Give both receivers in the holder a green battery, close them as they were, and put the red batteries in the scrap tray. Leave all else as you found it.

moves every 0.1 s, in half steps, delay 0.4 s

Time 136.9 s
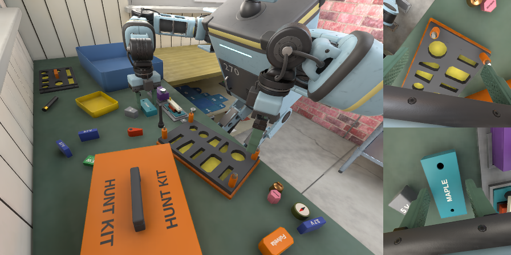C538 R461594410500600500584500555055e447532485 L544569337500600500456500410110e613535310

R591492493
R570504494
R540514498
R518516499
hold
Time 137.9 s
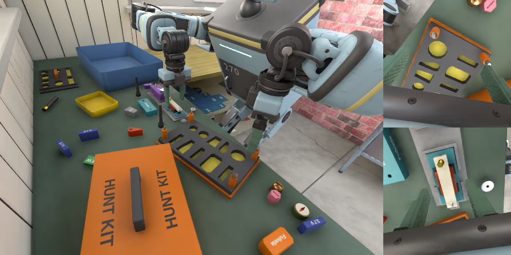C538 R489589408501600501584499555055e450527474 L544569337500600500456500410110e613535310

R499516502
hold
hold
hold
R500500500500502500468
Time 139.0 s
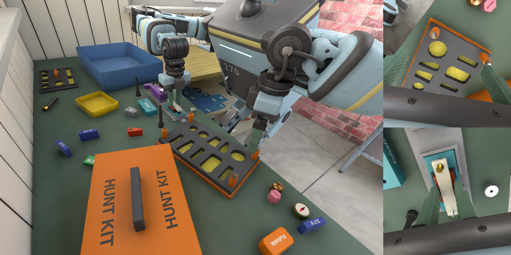C538 R489593408501600501584499554018e450530474 L544569337500600500456500410110e613535310

R500478500
R501466503
R504458511e501472512 Le500498500
R508464532e497474527
R514484561e490490546
R520508582500498500500e486504560
R522528587e488508560
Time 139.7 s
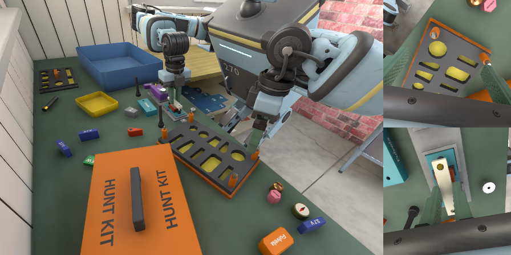C538 R489588409501600501584499554017e450526475 L544569337500600500456500410110e613535310

R519546574
R515560555
R509560533
R503548512
R501532503
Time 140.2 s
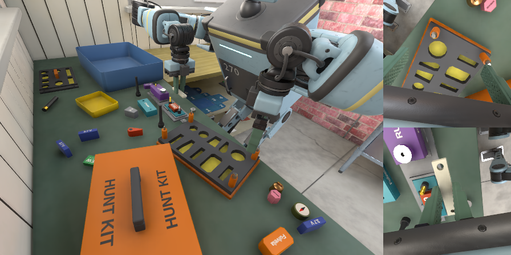C538 R494588427500600500584500555017e447527489 L544569337500600500456500410110e614535310

R500518500
R500508500
hold
hold
R498504499500500500525 L500500500500500500460
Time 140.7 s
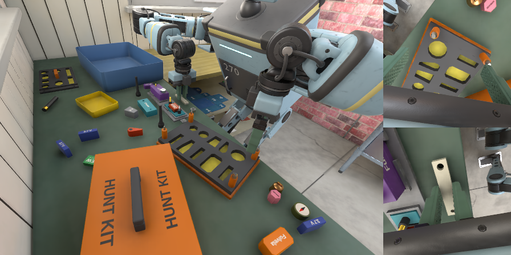C538 R495601433501600501584499555017e446534491 L544569337500600500456500410110e614535310

L500500500500500500460
R500502500 L500500500500500500460
L500500500500500500460
L500500500500500500460
L500500500500500500465
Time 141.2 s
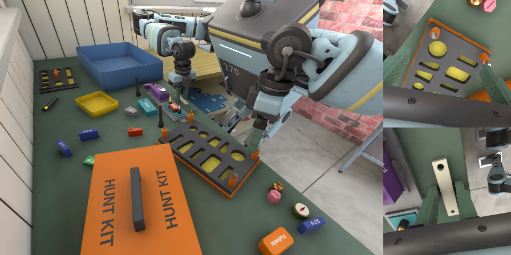C538 R495602433501600501584499555040e446534491 L544569337500600500456500410091e614535310

hold
hold
hold
hold
R500492500 L496496505
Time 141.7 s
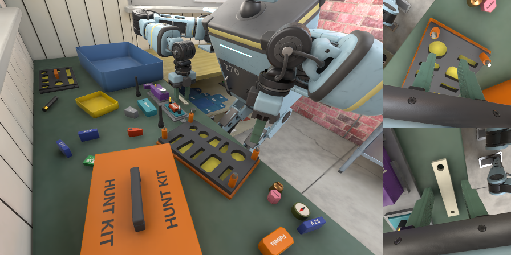C538 R495602433500600501584499555042e446534491 L544569337500600500456500410028e614535310

R500476500 L488490512
R498452490495500496500 L473492532502502501500
R494430473485500489500e500466529 L456504555505508504500
R491430448476500485500 L441512572507514508500
R484450418472500483500 L436512579511518509500e421506500
R479478405473500481500 L433514582513520510500e421500504
